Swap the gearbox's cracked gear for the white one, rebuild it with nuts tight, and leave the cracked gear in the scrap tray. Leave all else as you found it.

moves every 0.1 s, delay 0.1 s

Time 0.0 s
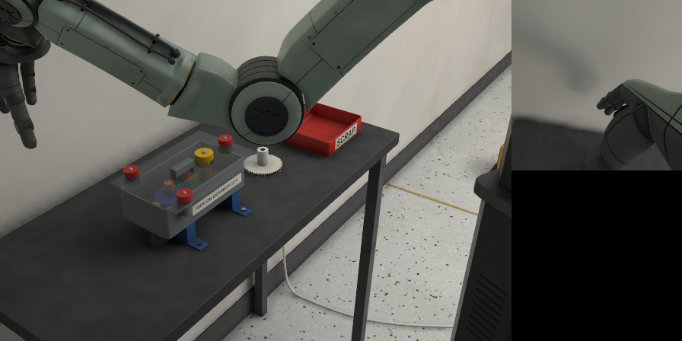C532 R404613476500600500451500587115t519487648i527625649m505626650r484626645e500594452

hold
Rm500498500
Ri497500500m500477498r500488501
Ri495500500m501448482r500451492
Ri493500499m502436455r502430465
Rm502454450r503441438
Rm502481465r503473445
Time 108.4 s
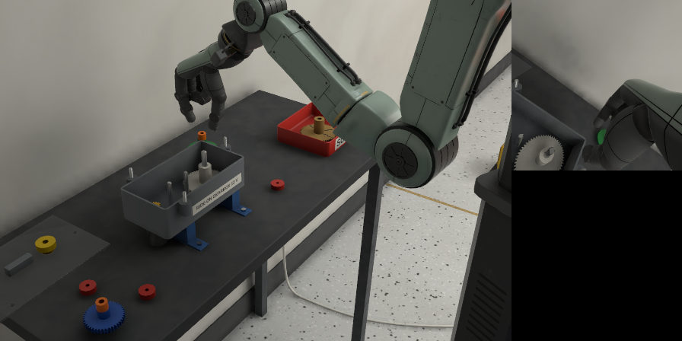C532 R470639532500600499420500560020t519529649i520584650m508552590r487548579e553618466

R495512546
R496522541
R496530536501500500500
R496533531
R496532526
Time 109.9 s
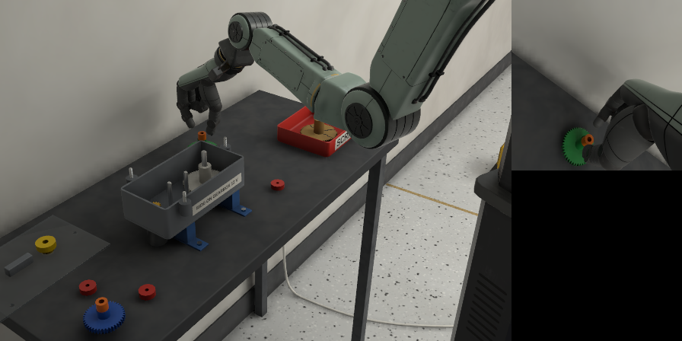C532 R466664562500600500419500559016t519531649i520581650m508552590r487548579e546613480

R500516500t500504500i500495500
R500509500t500504500i500495500
Rt500504500i500495500
Rt500504500i501495500
Rt500504500i501495500
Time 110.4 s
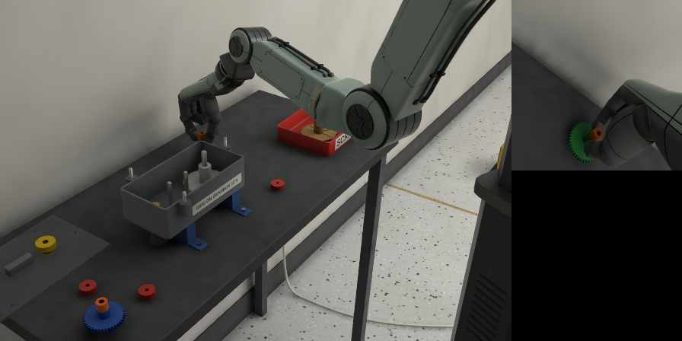C532 R467669562500600500419500559007t519537649i521574650m508552590r487548579e546614480

Rt500499500i500497500
Rt500504499i500495499m500500499
Rt501509497i501491497m500500496r500500497
R500498500t502514496i502489496r500500496
R500490499t501513496m500500496
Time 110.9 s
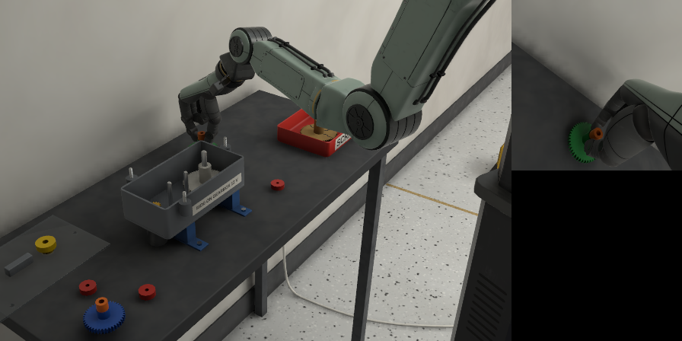C532 R467668562500600500419500559004t520539648i521572650m508552587r487548577e546614480

R500480498t501513496i502488496m500500496r500500497
R500469493t501513497m500500496r500500497
R499460489t501512497m500500496r500500497
R499453485m500500496r500501497
R499451482m500500496r500501497
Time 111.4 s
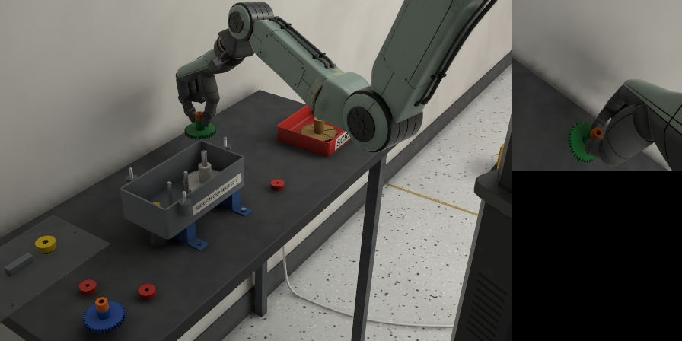C532 R466653559500600500419500559004t520539648i521572650m508553581r487548573e546614479

R499454476
R499460469m500501497r500501497
R498475458
R498489450
R498497446r500502499
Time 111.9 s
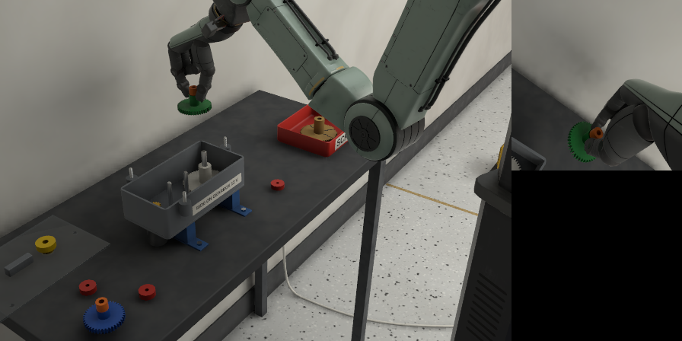C532 R465633541500600501419499559004t520539648i521572650m508554577r487550568e546615474

R498501445
R498502446499501500500
R498502447
R498503449
R499506455
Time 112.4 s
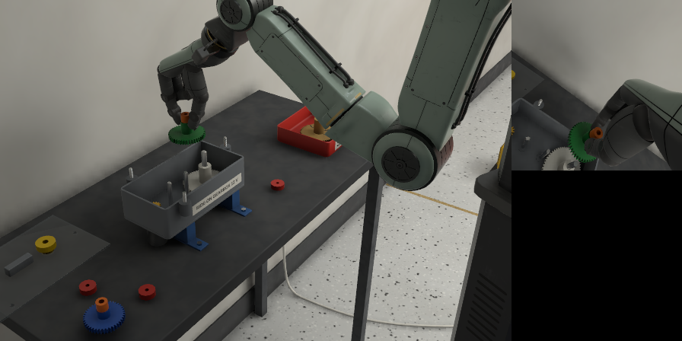C532 R464633511500600501420499560004t520539648i521572650m508554576r487552568e555619460

R499512472
R499515489
R500511498
hold
hold
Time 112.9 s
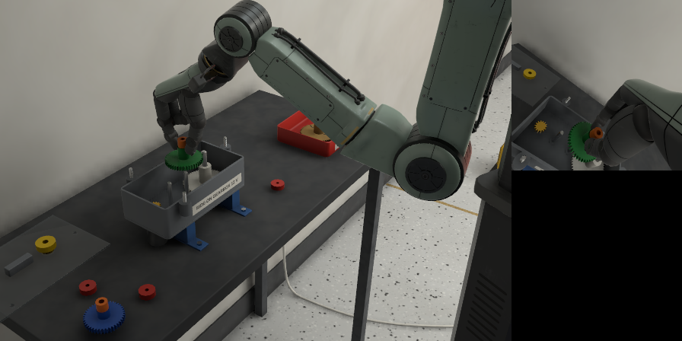C532 R464638501500600500420500560004t520539648i521572650m508554576r487552568e561620455

hold
R500503500
R500506500
R500506500
R500505500
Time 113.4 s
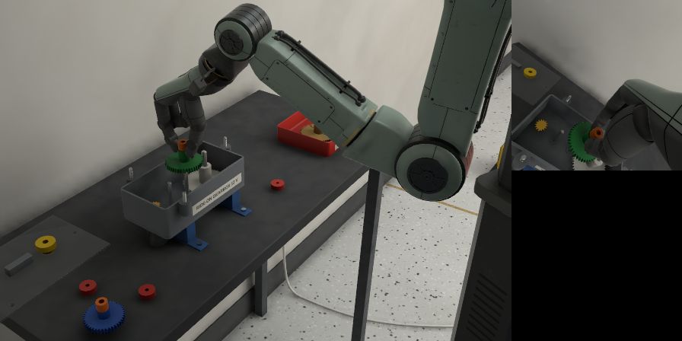C532 R464640501500600500420500560004t520539648i521572650m508554576r487552568e562620455

R501506500
R501506500
hold
R500501500
hold
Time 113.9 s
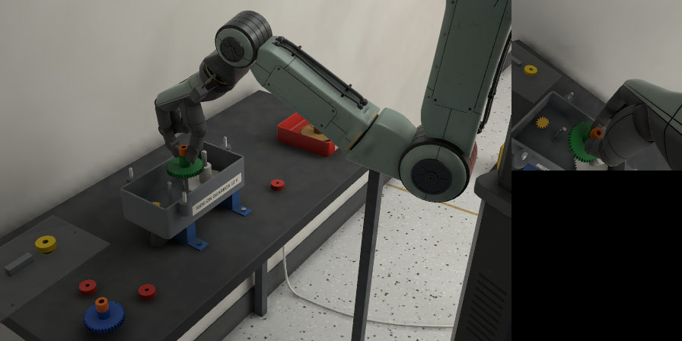C532 R464642501500600500420500560004t520539648i521572650m508554576r487552568e563620454

hold
R500506500
R500513499
R500517499
R500517499
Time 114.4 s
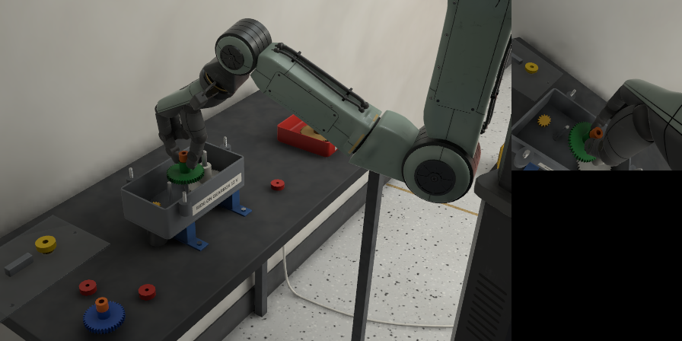C532 R464646501500600500420500560004t520539648i521572650m508554576r487552568e564620453

R500512499
R500507500
R500505500
R500504499
R500502499
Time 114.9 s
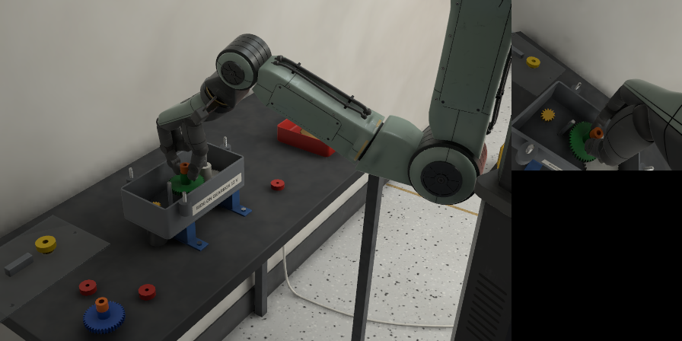C532 R464652501500600500420500560004t519539648i521572650m508554576r487552568e566620453

R500501500
hold
hold
R500503500
R501506501
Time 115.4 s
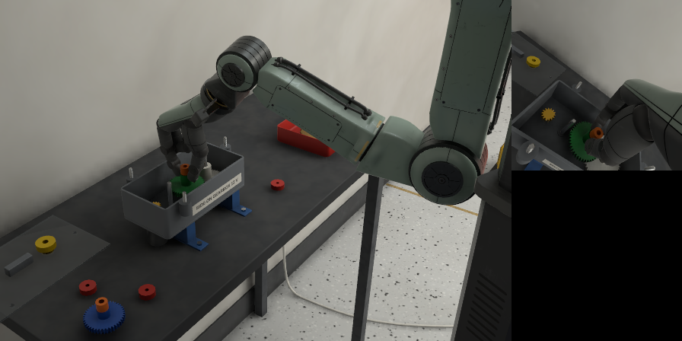C532 R464652501500600500420500560004t519539648i521572650m508554576r487552568e566620452

R501507501
R500505500
hold
hold
hold
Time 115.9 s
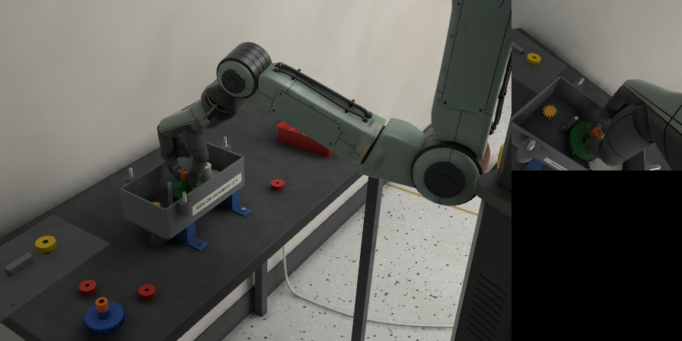C532 R464655501500600500420500560004t520539648i521572650m508554576r487552568e567620452

R500500500t501506498i501494498
Rt500499500i500499500
Ri500501500
hold
Rt500500499i500501500
Rt500499500i500501500
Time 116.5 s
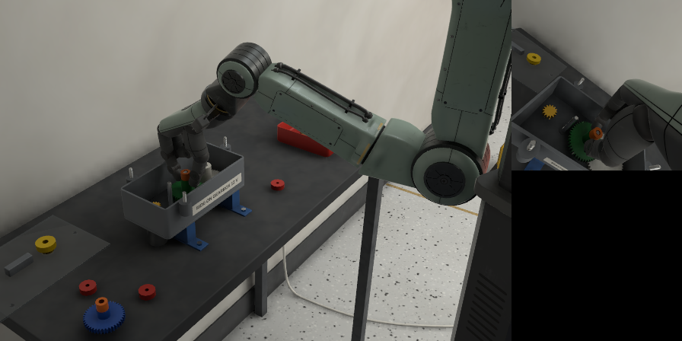C532 R464655501500600500420500560007t520537649i521574650m508554576r487552568e567620452

Rt500495500i499505500m500500501r500500501
Rt500491500i499509499m500499506r500498505
Ri499508500m500499505r500499506
Rt500496500i499505500m500499509r500499506
Rr500499506
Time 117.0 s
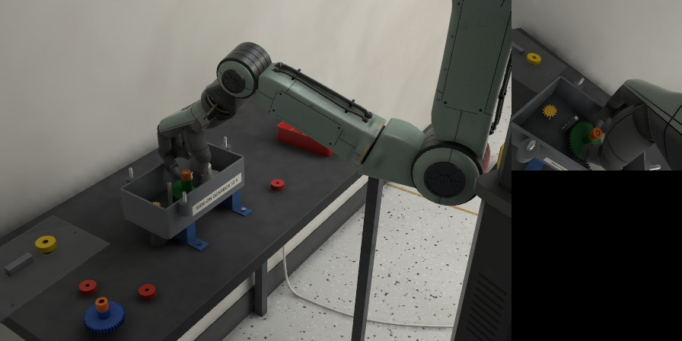C532 R464655501500600500420500560018t520530648i520582650m508553581r487551572e567620452

Rm500500506r500498505
R500495500r500498504
R500486500m500500502
R500477500
R500471500
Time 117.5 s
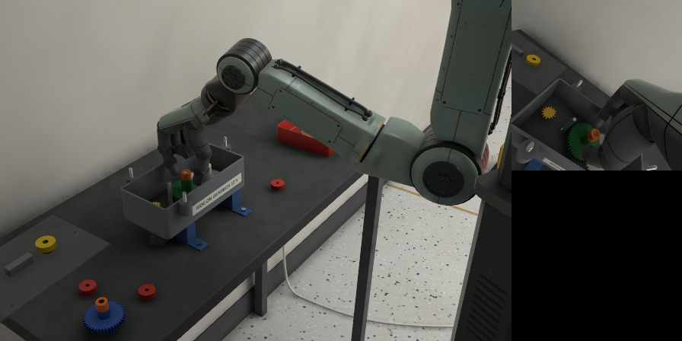C532 R464652501500600500420500560020t519529648i520584650m508552588r487548579e566620452

R498471495
R495476485
R490484473
R485494460
R482500452
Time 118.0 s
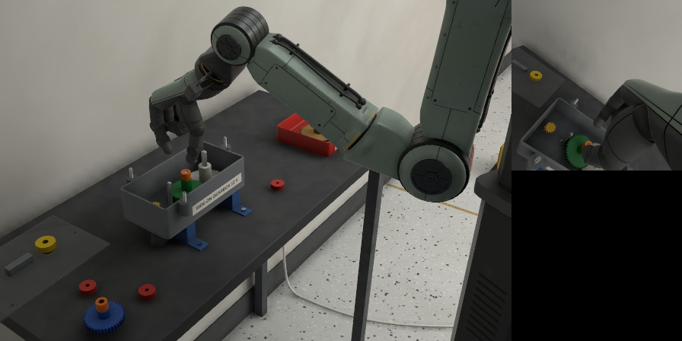C532 R461638492499600500420499560020t519529648i520584650m508552589r487548579e561620454

R481501450
R481503450
R482508451
R483513452
R483518454
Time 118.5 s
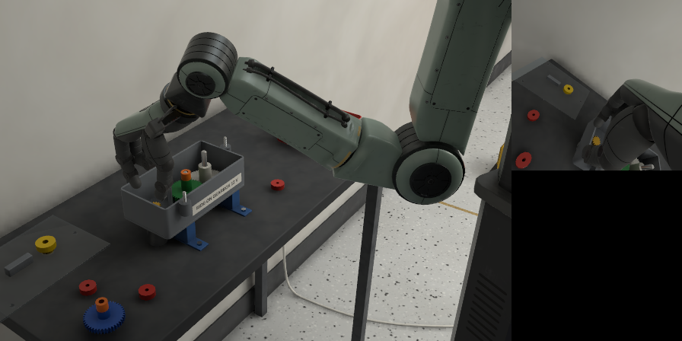C532 R451640467500600501420500560020t519529648i520584650m508552589r487548579e556619452

R483522455
R484525456
R484524458
R485523459499499500500
R488520467
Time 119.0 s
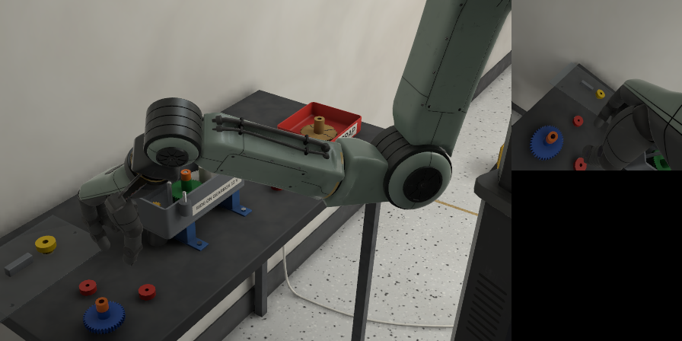C532 R441654439500600500420500560020t519529648i520584650m508552589r487548579e547618446

R492515478
R496509489
hold
hold
hold
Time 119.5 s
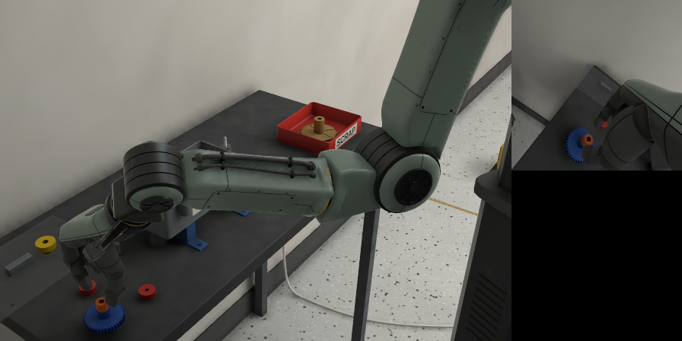C532 R438660431500600500420500560020t519529648i520584650m508552589r487548579e545617444

hold
R500506501t500503500i500496500
R500512502t500504500i501495500
R500513502t500504500i501495500
R500510501t500503500i501495500
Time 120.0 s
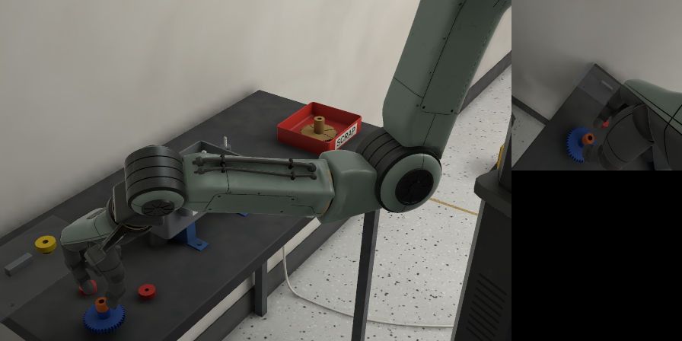C532 R438663431500600500420500559015t520532648i520580650m508552589r487548579e546617444

Rt500503500i500495500
R500501500t500503500i500495500
Rt500503500i500495500
Rt500504500i501495500
Ri501495500
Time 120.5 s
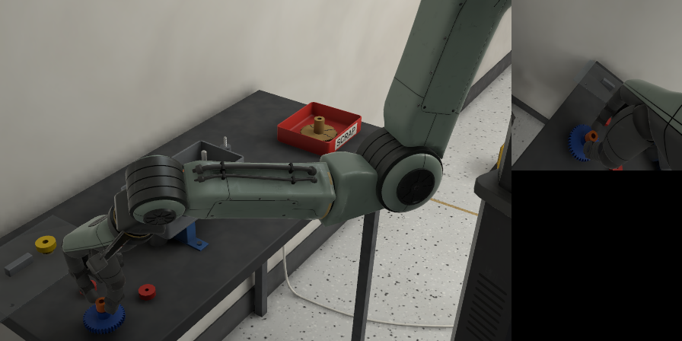C532 R438665431500600500420500559008t520536648i521573650m508552589r487548579e546617444

Rt500504500i501495500
Rt500502500i500497499
Rt500506498i501494497m500500498r500501498
Rt500510497i501491496m500500496r500500496
R500499500
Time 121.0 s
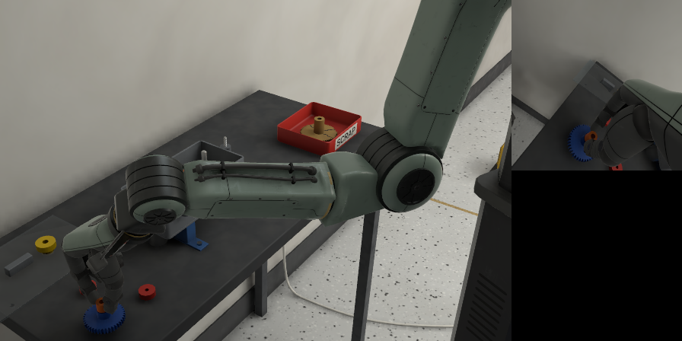C532 R438665431500600500420500559004t520538649i522570650m508552588r487549578e546617444

Ri501491497m500500496r500500497
Rt501509498m500500496r500500497
Rm500500496r500500497
Rm500500496r500501497
Rm500500496r500501497
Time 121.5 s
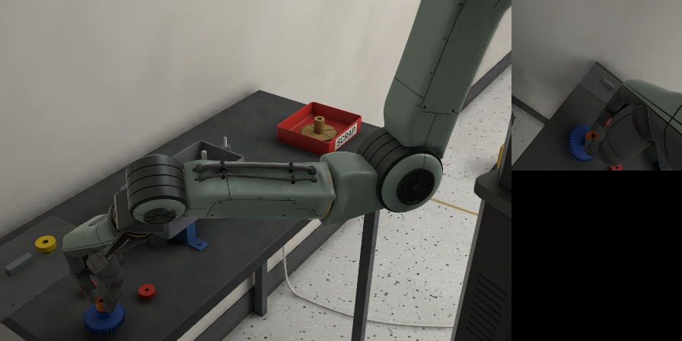C532 R438665431500600500420500559003t520538648i522570650m508552582r487548573e546617444

hold
R501500499m500501497r500501497
hold
hold
R500501500m500501499r500502499
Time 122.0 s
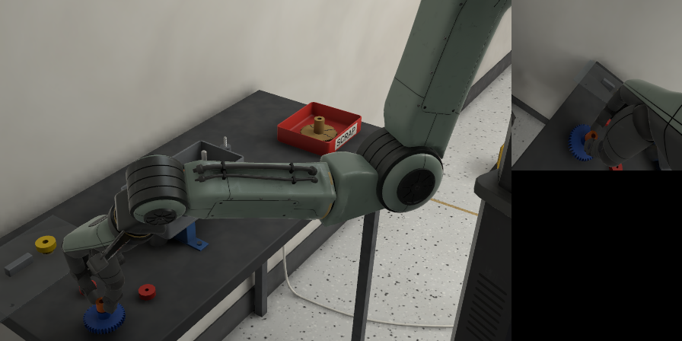C532 R438665431500600500420500559004t520538648i522570650m508553577r487550569e546617444

hold
hold
hold
Rt501505499i501495499
Rt500499500i500499500
Ri500501500
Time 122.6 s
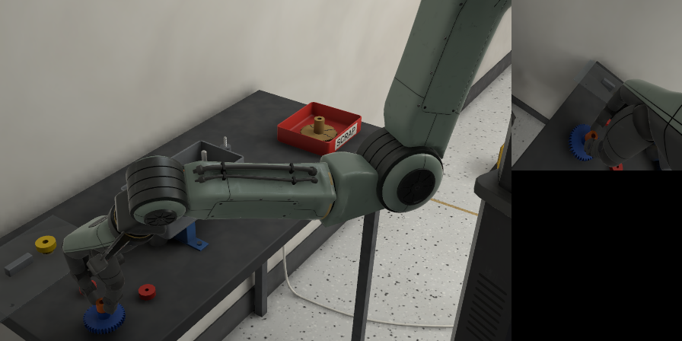C532 R438665431500600500420500559005t520538649i521570650m508554576r487552568e546617444

hold
Rt500499500i500501500
Ri500501500
Rt500495500i499505500m500500501r500499501
Rt500492500i499510500m500501504r500498505
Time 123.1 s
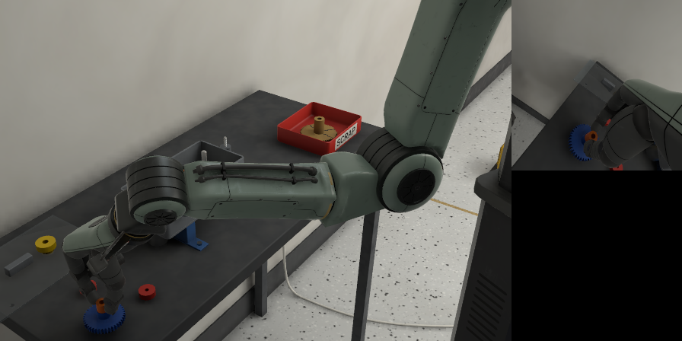C532 R438665431500600500420500559008t520536649i521572650m508554576r487552568e546617444

Ri499510500m500498508r500499506
Ri499507500m500496507r500499506
Rt500499500m499499507r500499506
Rm499500506r500498505
R500497500m500501504r500499504
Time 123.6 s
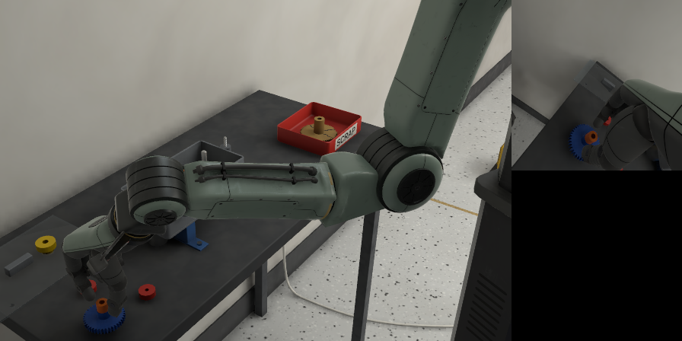C532 R438665431500600500420500559020t520528649i520583650m508551585r487550576e546617444

R500492500
R500486500r500500501
R500482500m500500501
R500487500
R500499500
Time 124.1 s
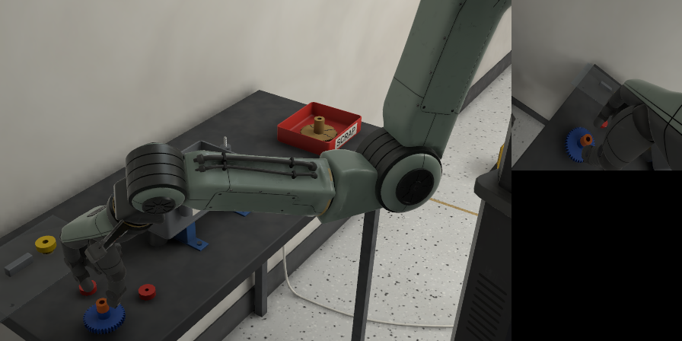C532 R438659431500600500420500559020t520528649i520584650m508552589r487549580e545617444

R500505499
hold
hold
hold
R500510501t500504500i500497500
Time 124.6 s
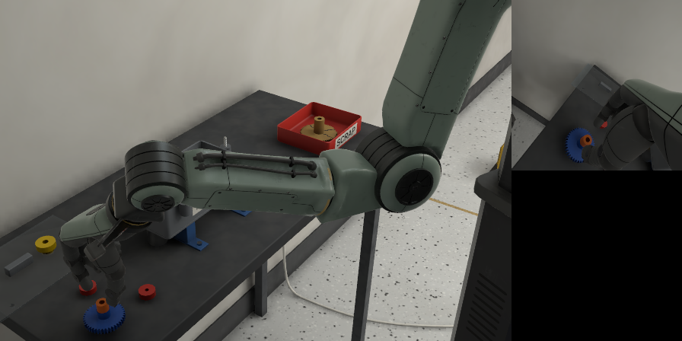C532 R438660431500600500420500559020t520528649i520584650m508552589r487549580e545617444

R500520501t500505500i501495500
R500520500t500505500
R500515500t500504500i501495500
R500509500t500504500i500495500
Rt500504500i500495500
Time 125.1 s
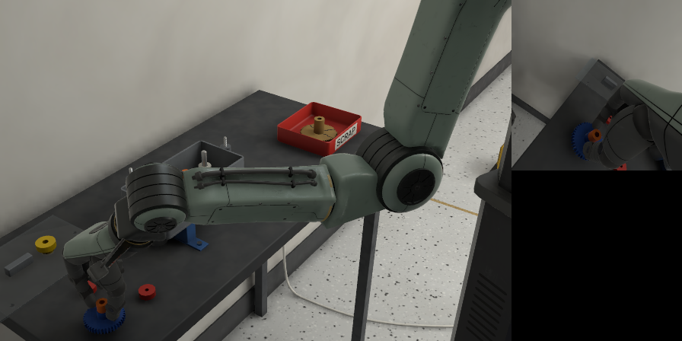C532 R438668431500600500420500559010t520535649i521577650m508552589r487549580e546617444

Rt500504500i500495500
Rt499504500i500495500
Rt499500500i500499500
Rt500505498i501495498m500500499r500500499
R501500500t501510497i501491497m500500496r500500496
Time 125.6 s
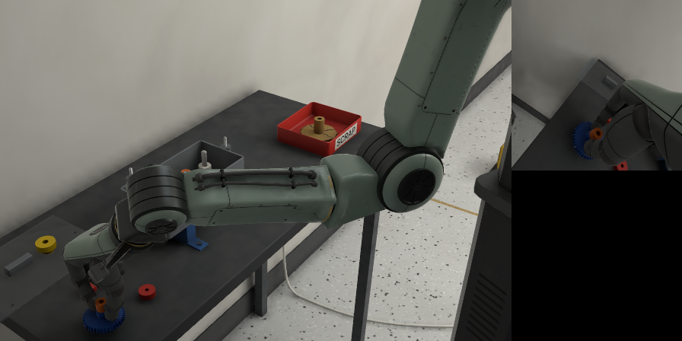C532 R438668431500600500420500559006t519537649i521573650m508552590r487549580e546617444

R501499500t502513496i502488496
R500491501t501512497m500500496r500500496
R501483504m500500496r500500497
R504475513m500500496r500500497
R507470523m500500496r500500497
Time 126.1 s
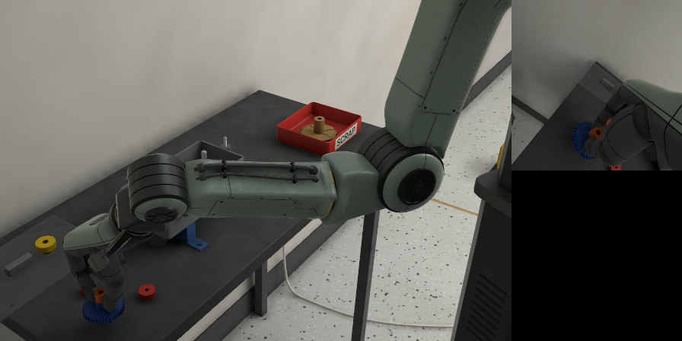C532 R438663432500600500420500559004t520539648i521572650m508552583r487549574e546617445

R510467530m500500496r500501497
R511465533
R511465535m500500496r500501497
R510466535
R510467536
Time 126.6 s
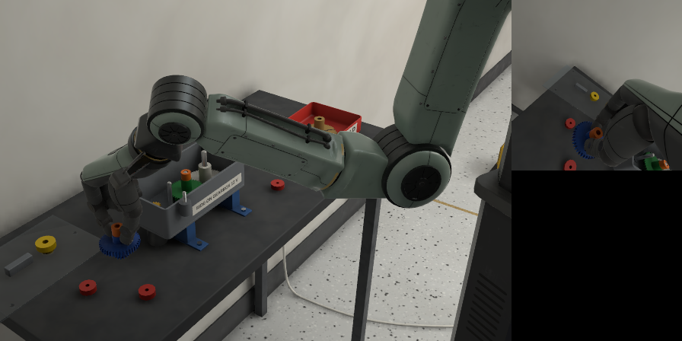C532 R445642452500600499420500559004t520539648i521572650m508553577r487550569e550618449

R512470538m500502499r500502498
R513479542501501500500
R514487546
R515495547
R514500547
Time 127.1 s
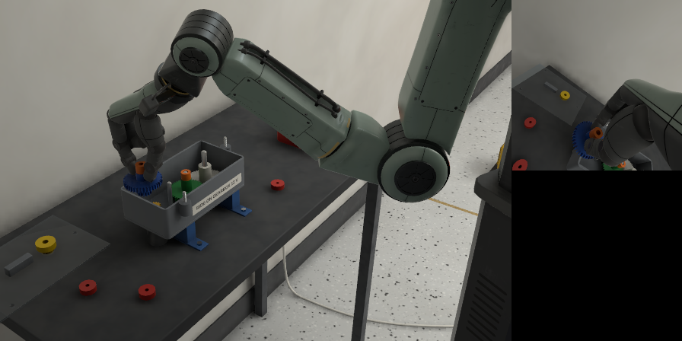C532 R451632473499600500420500560005t520539648i521572650m509554576r487552567e552619453

R513504544
R512507538
R507512523
R503515509
R501510501
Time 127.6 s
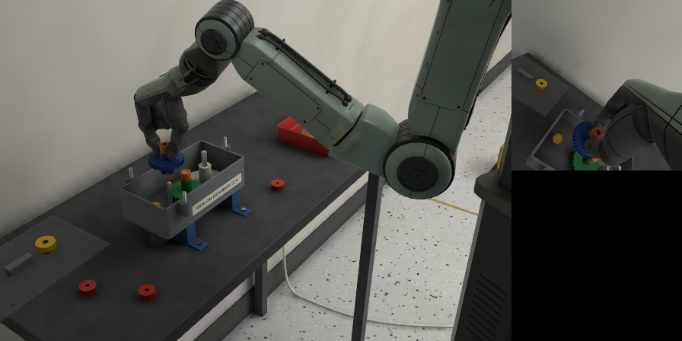C532 R457636492500600499420500560005t520539648i521572650m509554576r487552567e557619455

R500503499
hold
hold
R500503500
R500506500
R500507499
